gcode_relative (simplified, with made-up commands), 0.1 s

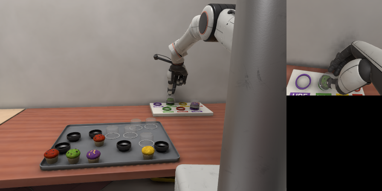R 947 112 906, 11 11 -99, 96 -28 7, 15, tips 22 47 177, 34 83 178, 9 83 178, -14 57 94, -30 56 84. Base. Camera -215 249 1143, 97 2 -22, 3 -100 0

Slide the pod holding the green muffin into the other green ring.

G91 G1 X0.3 Y1.1 Z-0.6 A-0.2 B-0.4 C0.0 S9.2
M100 (thumb) 0.0 8.1 -2.0
M100 (index) -1.0 -5.2 -1.1
M100 (middle) 0.0 -6.1 -1.9
M100 (ring) 0.0 0.0 -1.0
M100 (little) 0.5 0.1 -1.2
